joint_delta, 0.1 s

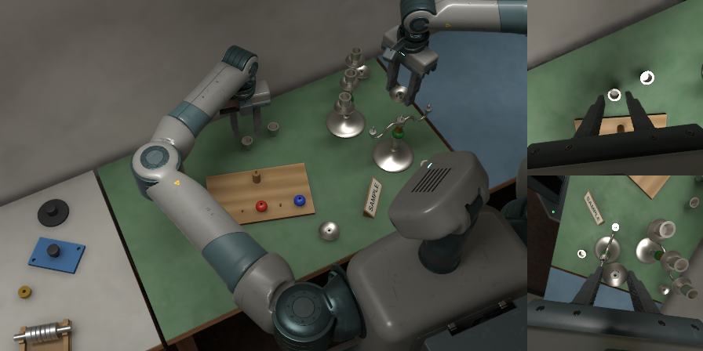R joints 113 46 -98 111 -73 92 -41, 549 -236 217, 1 0 -100, 96 27 1, 52. L joints 90 23 -91 79 90 -89 46, 697 120 74, 0 0 -100, -17 -98 0, 44. Torso joints 683. Base. Camera -280 407 1388, 53 -17 -83, -38 -92 -5

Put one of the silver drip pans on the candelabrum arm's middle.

R507540483556499488566490 L499500499499499501499500 T501 B500500500
